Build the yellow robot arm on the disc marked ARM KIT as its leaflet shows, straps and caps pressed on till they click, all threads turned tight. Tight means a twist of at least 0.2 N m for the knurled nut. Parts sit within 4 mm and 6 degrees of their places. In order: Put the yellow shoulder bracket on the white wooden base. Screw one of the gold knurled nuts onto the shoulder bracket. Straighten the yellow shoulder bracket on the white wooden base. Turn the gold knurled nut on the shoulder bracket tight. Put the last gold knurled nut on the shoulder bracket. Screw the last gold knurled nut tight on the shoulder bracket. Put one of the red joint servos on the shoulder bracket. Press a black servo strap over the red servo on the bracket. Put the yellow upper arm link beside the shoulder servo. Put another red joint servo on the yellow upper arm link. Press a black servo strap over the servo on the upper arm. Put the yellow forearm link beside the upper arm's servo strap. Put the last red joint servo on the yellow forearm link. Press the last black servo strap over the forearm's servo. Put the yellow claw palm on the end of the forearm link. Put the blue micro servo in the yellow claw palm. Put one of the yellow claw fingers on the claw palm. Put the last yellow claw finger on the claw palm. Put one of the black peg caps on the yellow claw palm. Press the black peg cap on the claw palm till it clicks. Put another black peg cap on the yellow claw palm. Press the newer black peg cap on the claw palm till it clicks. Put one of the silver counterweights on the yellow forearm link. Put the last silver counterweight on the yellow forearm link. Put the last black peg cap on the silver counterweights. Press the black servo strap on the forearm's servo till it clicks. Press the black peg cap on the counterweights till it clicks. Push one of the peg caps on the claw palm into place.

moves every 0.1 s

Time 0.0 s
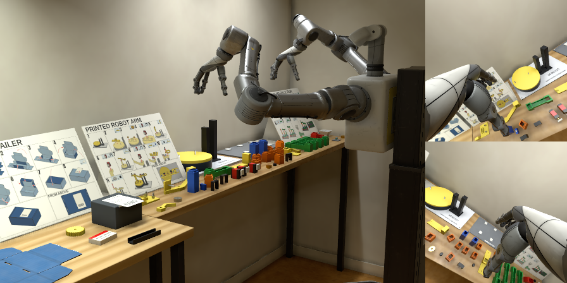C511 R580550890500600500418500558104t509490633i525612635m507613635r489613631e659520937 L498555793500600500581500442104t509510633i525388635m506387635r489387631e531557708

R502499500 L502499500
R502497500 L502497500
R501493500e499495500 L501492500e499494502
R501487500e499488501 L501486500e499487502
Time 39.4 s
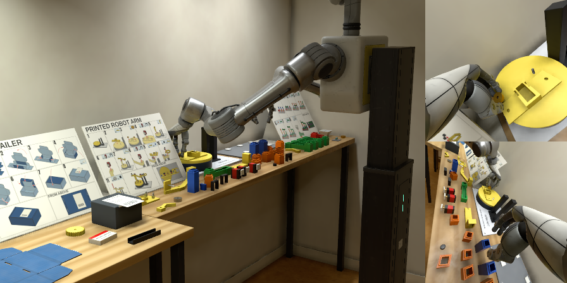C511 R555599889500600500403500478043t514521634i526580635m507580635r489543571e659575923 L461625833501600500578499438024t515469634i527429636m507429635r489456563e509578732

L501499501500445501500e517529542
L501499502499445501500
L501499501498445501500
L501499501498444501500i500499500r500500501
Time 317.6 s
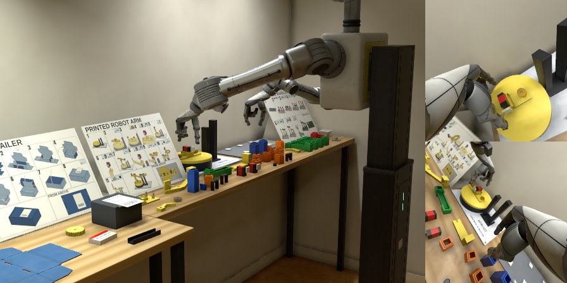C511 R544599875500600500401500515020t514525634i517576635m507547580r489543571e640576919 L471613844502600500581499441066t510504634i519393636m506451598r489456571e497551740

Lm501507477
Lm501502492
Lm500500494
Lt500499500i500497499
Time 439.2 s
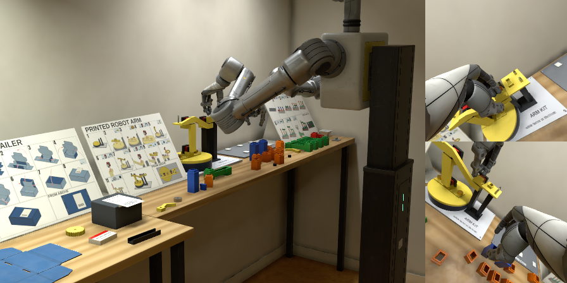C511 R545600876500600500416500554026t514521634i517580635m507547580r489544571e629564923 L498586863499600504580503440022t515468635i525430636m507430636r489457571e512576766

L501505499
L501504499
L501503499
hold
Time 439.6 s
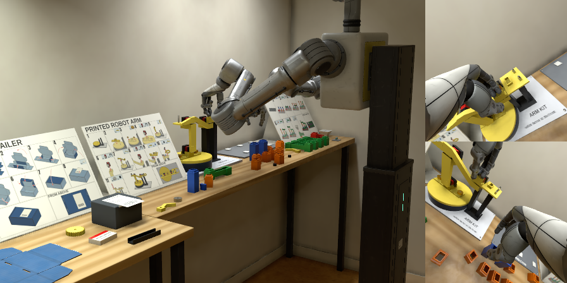C511 R545600876500600500416500554026t514521634i517580635m507547580r489544571e629564923 L498587863499600504580503440021t515468635i525431636m507430635r489457571e512577766

L500502499m499500500
L500503499
Li500499500
Li501499500
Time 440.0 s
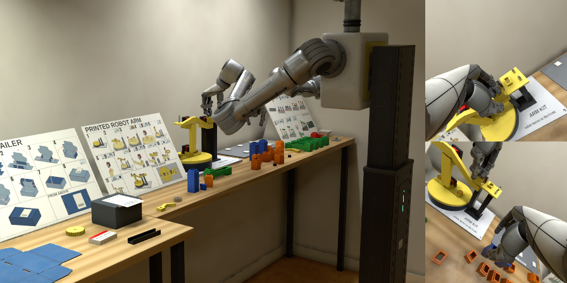C511 R545600876500600500416500554026t514521634i516580635m507547580r489544571e629564923 L498588863499600504580504440021t515468635i525432635m506431635r489457571e513577766

hold
L500502499i501498500
Lm501499501
L500496499500500500500
L501488499
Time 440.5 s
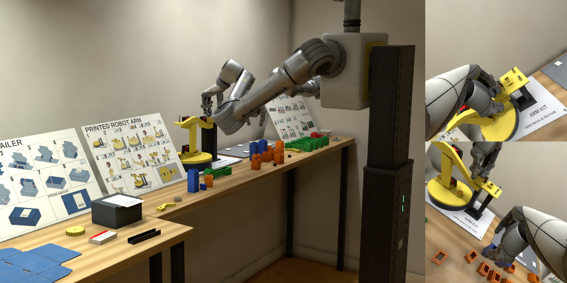C511 R545600876500600500416500554026t514521634i517580635m507547580r489544571e629564923 L498587863499600504580504440021t515468635i526430635m507431635r489457571e512577766

L501485499i500500501
L501488499m500501500
L501492499i499501500
L501495499
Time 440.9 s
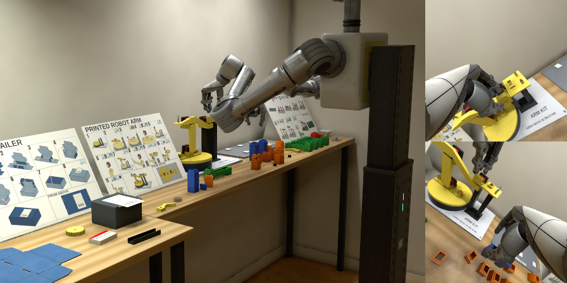C511 R545600876500600500416500554026t514521634i516580635m507547580r489544571e629564923 L498583863499600504580504440021t515468635i526430636m507431636r489457571e511575767

hold
hold
hold
Lt499503500i500496501m499502498
Lt498514502i499483503m498513488
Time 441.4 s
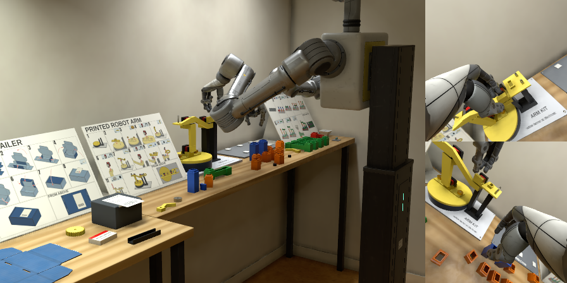C511 R545600876500600500416500554026t514521634i516580635m507547580r489544571e629564923 L498582863499600504580504440023t515470635i525428636m506433634r489457571e511575767

Lt495528501i497470502m499520469
Lt495535498i494467498m500519459
Lt496527497i494476496m501505464
Lt498515497i494488496m501500479
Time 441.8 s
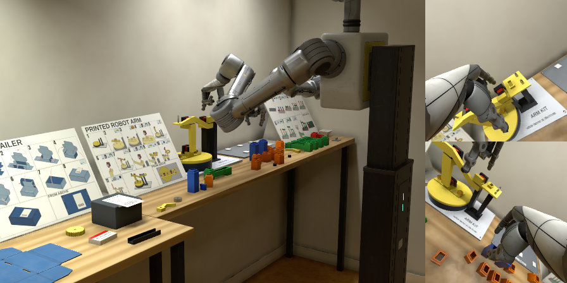C511 R545600876500600500416500554026t514521634i517580635m507547580r489544571e629564923 L498582863499600504580504440070t509508634i519390635m506453586r489457571e511575767

Lm501499491
Lm500501496
Lt501497501i500499500m500500498
R500496505500499500500 L500497494499500501500t501493501i500502500
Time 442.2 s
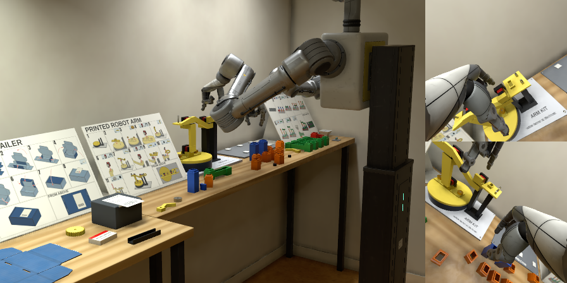C511 R545600876500600500416500554026t514521634i517580635m507547580r489544571e629564923 L498582863498600504580504440070t509508633i516392635m507453580r489457571e511575767

R499492513500496500500e509486510 L499495486498500501500t501491501i500505500
R500487523500493500500e517477516 L499497473497500502500t502490500i500509500
R502482532500490501500e527471520 L498502461495500503500t502490500i500509500
R506476541500487501500 L497509450493501504500t502491500i500510500
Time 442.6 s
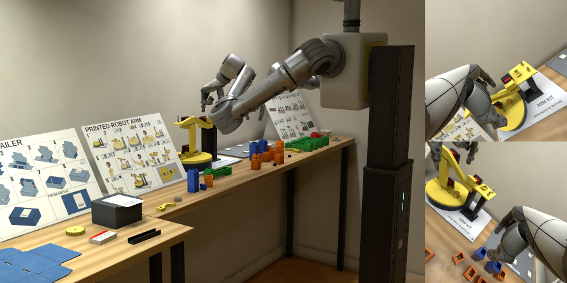C511 R545594888500600500410500544026t514521634i517580635m507547580r489544571e636555929 L496582850494600499580504439051t511495634i516403636m507453580r489457571e510575760

R511471548500484500500 L496514442492501505500t502491500i500510500e497502450
R519467548499482500500 L496521439492501505500t502490500i500510500
R528466544499481500500 L497527440491501505500t502490500i500510500
R535468537500482501500 L497530442491501505500t502491500i500510500
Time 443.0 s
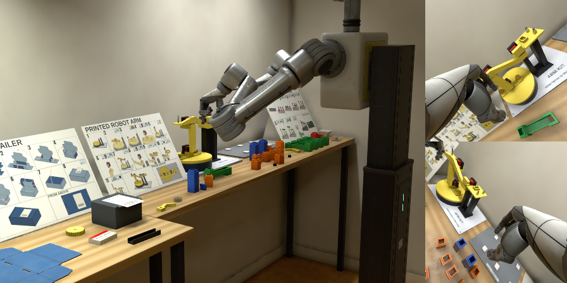C511 R554580908500600500402500518026t514521634i516580635m507547580r489544571e659535937 L494592824486598487578503438032t513483634i516417636m507453580r489457571e511577736

R538470531500483501500 L496532443492501505500t501492500i500505500
R536475522499486500500 L496533443492501505500t501494500i500505500
R532480515499489500500 L496532443492501505500t500498499i501509498m500500499e516493445
R526485509500491500500 L496532443492501505500t500502500i500502500m500501500e517489446
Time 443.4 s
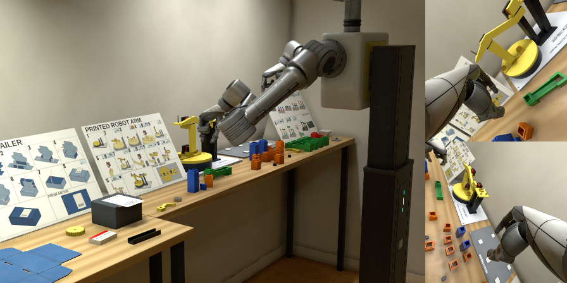C511 R569570916499600500400499498026t514521634i516580635m507547580r489544571e680516935 L492606799478595476577502436021t514476634i517426635m507453580r489457571e517577711

R520489506500494499500 L496532443492500505500t500499500i499500500m500500501e520488449
R515493503499496499500 L496532445493500505500t500493499i500506499m500500499
R511495502499497499500 L496532448493501505500t500500501i499500500m500499500
R508497501 L497531458494501504500t500500501i500498500
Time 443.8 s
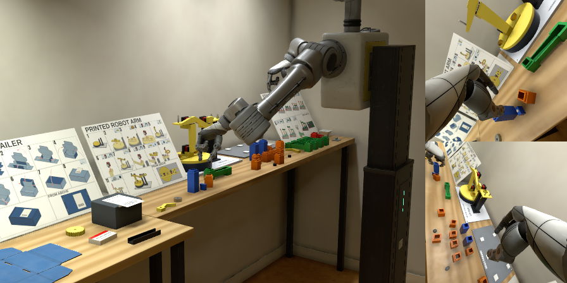C511 R574568918500600500400500492026t514521634i516580635m507547580r489544571e687509932 L489620776471590467576501435019t514475634i516426635m507453579r489457571e527571690

R505497501500499500500 L498531470496500503500m500500501
R504498500 L500528483
L500524493499500500500
L501517498e502505502
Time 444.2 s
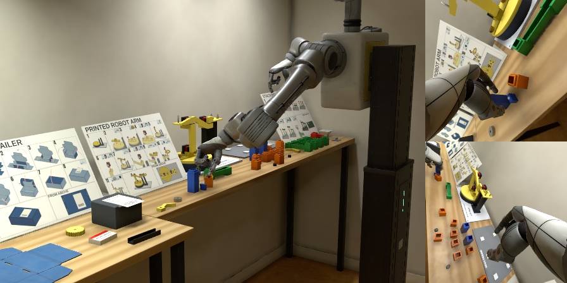C511 R575567918499600500400499491026t514521634i516580635m507547580r489544571e688508932 L489631770470588464576500435021t514475635i517424635m507453580r489457571e533572684

R501500500 L501512500e501504502
L501507500e501503502
L501506499
L501503499
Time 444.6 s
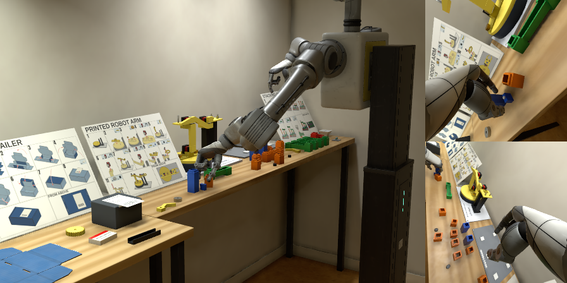C511 R575567918500600500400500491026t514521634i517580635m507547580r489544571e688508932 L489635770470588464576500435021t514475635i517424635m507453580r489457571e533573685

L501501500
hold
L500500499
hold
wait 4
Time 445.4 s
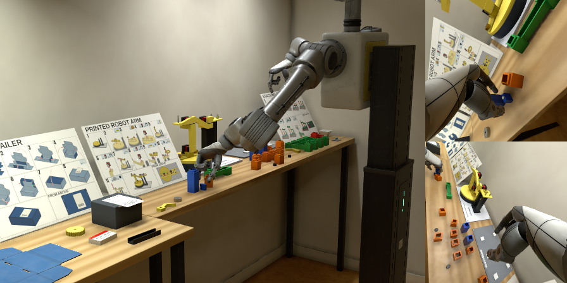C511 R575567918500600500400500491026t514521634i517580635m507547580r489544571e688508932 L489635770470588464576500435021t514475635i517424635m507453580r489457571e533573685

R500499498
hold
hold
hold
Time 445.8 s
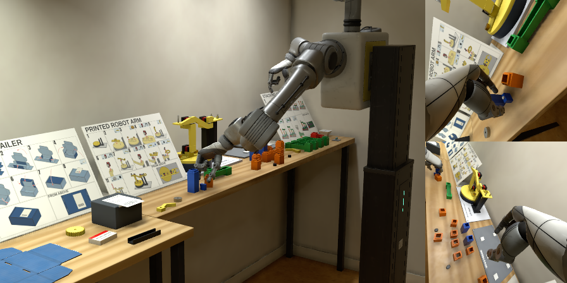C511 R575567918500600500400500491026t514521634i517580635m507547580r489544571e688508932 L489635770470588464576500435021t514475635i517424635m507453580r489457571e533573685

L500504501500499501500
L500509502501498501500
L500510501
L500509500
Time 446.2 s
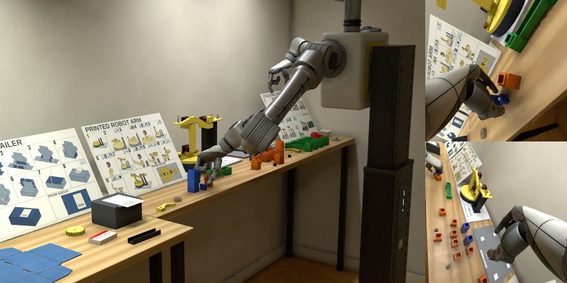C511 R575567918500600500400500491026t514521634i516580635m507547580r489544571e688508932 L488639770470588464577501437021t514475635i517424635m507453580r489457571e535576686

L500506499
L501503499
hold
L501500500
Lt501496499
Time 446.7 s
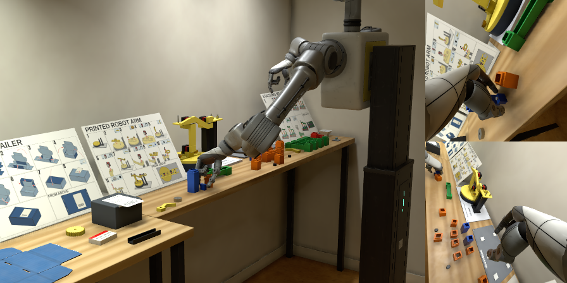C511 R575567918500600500400500491026t514521634i516580635m507547580r489544571e688508932 L488640770470588464577501436021t514475635i517424635m507453580r489457571e535577686

L500500500t501493499i499504500
L500500499t501494500i500504500
Li500504500
Lt500497500i500504500
